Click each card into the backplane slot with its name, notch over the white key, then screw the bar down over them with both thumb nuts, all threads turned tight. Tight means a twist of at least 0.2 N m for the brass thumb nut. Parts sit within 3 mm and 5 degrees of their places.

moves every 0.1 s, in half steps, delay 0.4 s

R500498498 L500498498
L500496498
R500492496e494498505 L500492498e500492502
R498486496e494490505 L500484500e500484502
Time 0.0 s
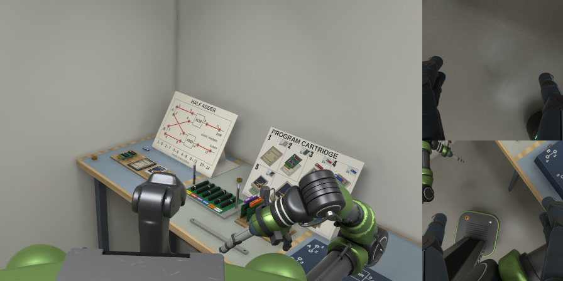C524 R537657462484587547596503527126t500425646i512574647m488574647e606668485 L425806566509594534587509452126t500575645i512426647m488426647e420751470

R498476496e494480505 L500476500e500474502
R500468496e495472507 L500468500e500466502
R500460498e495464507 L500460498e500458502
R500452498e494456505 L498450498e500450502
R500444498e494448505 L498442498e500446502
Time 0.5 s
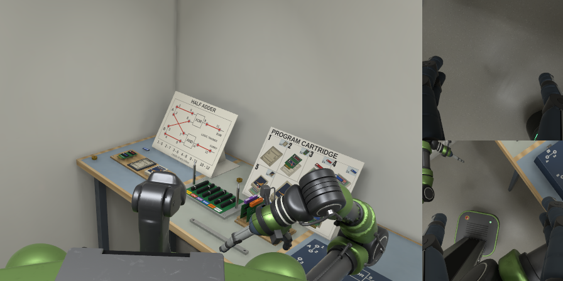C524 R537656462484587547596503527126t500425646i512574647m488574647e606667485 L425806566509594534587509452126t500575645i512426647m488426647e420750470

R500436496e494440505 L498434498e500444502
R498434496e494438505 L500434498e500444502
R498436496e494440505 L500436498e500444502
R498440498e495444507 L500442498e500444502
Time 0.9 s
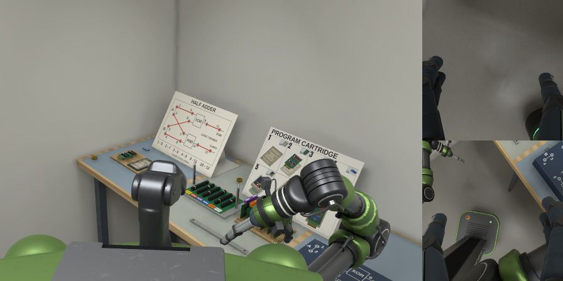C524 R537651462484587547596503527126t500425646i512574647m488574647e606661485 L425800566509594534587509452126t500575645i512426647m488426647e420744470

R500444498e495448507 L500444500e500442502
R500444498e495448507 L500444500e500442502
R500444496e494448505 L500442500e500442502
R500446496e494450505 L500444498e500442502
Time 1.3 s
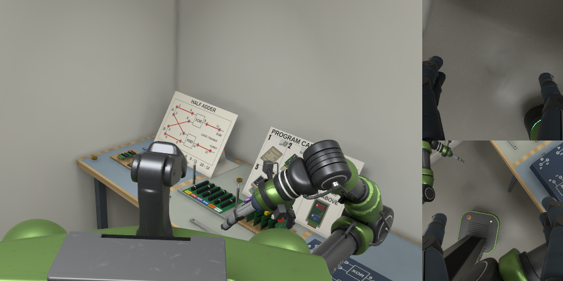C524 R536640462484587547596503527126t500425646i512574647m488574647e606651485 L425789566509594534587509452126t500575645i512426647m488426647e420735470

R500444496e494448505 L500444498e500442502
R500442498e495446507 L500442498e500442502
R500442498e495448507 L498442498e500442502
R498444498e495448507 L498444498e500442502
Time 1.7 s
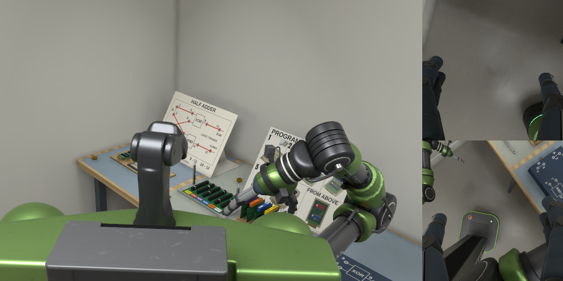C524 R537631462484587547596503527126t500425646i512574647m488574647e606642485 L425781566509594534587509452126t500575645i512426647m488426647e420727470

R498442496e495446507 L498442498e500442502
R498442496e495446507 L500442498e500442502
R500444496e494448505 L500442498e500442502
R500446496e495450507 L500444498e500442502
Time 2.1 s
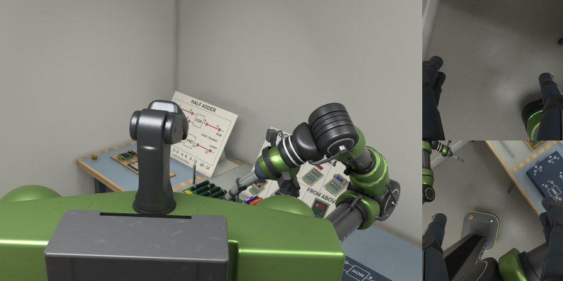C524 R537622462484587547596503527126t500425646i512574647m488574647e606633485 L425771566509594534587509452126t500575645i512426647m488426647e420718470

R500442496e495448507 L500442498e500442502
R500442498e495446507 L500442498e500442502
R500442498e495448507 L500442498e500442502
R498444496e495450507 L500444498e500442504
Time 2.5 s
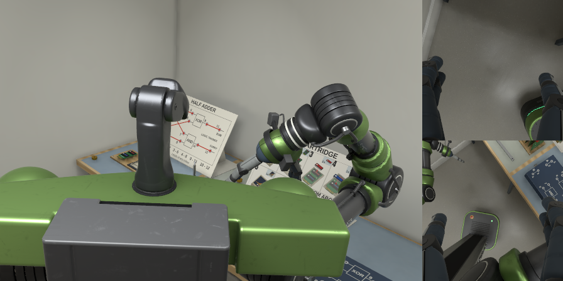C524 R536613462484587547596503527126t500425646i512574647m488574647e606624485 L425762566509594534587509452126t500575645i512426647m488426647e420709470

R498446496e495450507 L498444498e500442504
R498442496e495446507 L498442498e498442504
R500442496e495448507 L498442498e498442504
R500444496e495450507 L500444498e500442504
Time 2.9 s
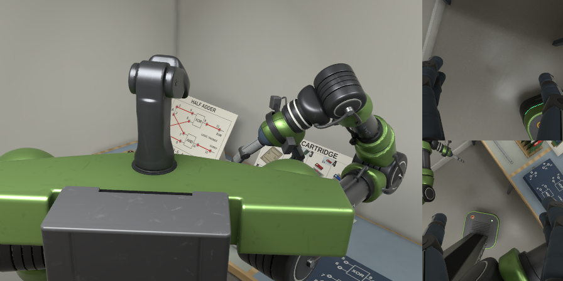C524 R537604462484587547596503527126t500425646i512574647m488574647e606615485 L425753566509594534587509452126t500575645i512426647m488426647e420700470

R500444496e495448507 L500444498e500442504
R500442496e493448507 L500442498e500442504
R500444498e493450507 L500444498e500442504
R498444498e493450507 L500444498e500442504
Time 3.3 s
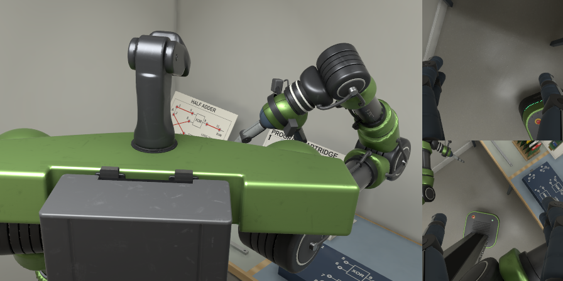C524 R536594462484587547596503527126t500425646i512574647m488574647e606604485 L425743566509594534587509452126t500575645i512426647m488426647e420688470

R498444496e493450507 L500444498e500442504
R498444496e495450507 L500444498e500442504
R500444496e495448507 L498442498e500442504
R500444496e495448507 L498442498e498442504
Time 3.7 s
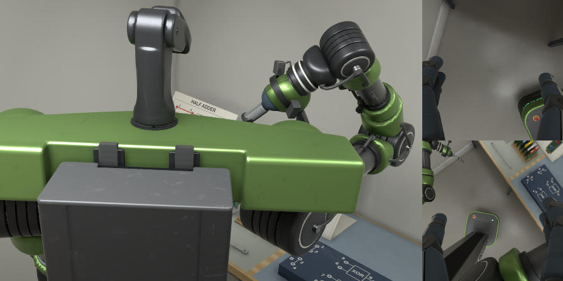C524 R537587462484587547596503527126t500425646i512574647m488574647e606597485 L425736566509594534587509452126t500575645i512426647m488426647e420682470

R500444496e495448507 L498442498e498442504
R500444496e495448507 L500442498e500442504
R500444496e495450507 L500444498e500442504
R498444496e493448507 L500444498e500442504
